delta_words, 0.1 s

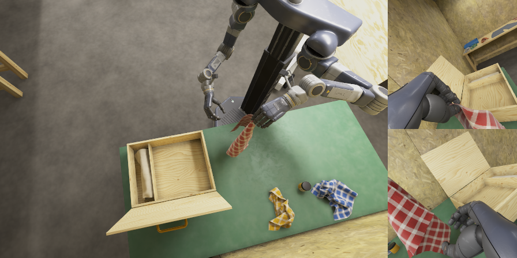R 145 1017 513, 72 37 -59, -60 -9 -79, 34, tips 15 23 124, 21 72 125, 4 72 125, -13 72 122, -27 74 109. L 253 787 375, -40 91 -13, 77 41 48, 0, tips 15 -39 125, 21 -51 126, 4 -47 125, -12 -47 121, -28 -49 110. Base. Camera 2060, 0 92 39, 100 0 0

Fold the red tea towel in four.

R right 4 up 4 near 8 tipaway 1 ccw 2 open 1t500501500i500500500m500500500r500499500l500499500 L left 1 near 4 cw 5t503476490i498514494m501506497r500500500l500500500 B500500500
